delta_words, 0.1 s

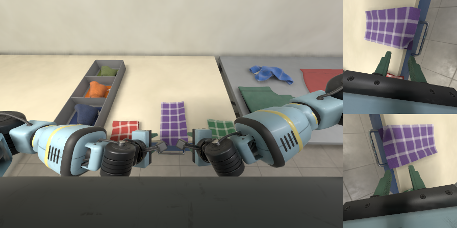R 76 466 212, -24 79 57, 0 -58 81, 40. L -68 466 207, 28 77 57, 0 60 -80, 40. Base. Head 0 54. Camera 1352, 0 81 59, 100 0 0

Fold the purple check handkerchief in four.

R down 2 away 3 tipaway 0 L down 2 away 3 tipaway 0 open 1 B480500499
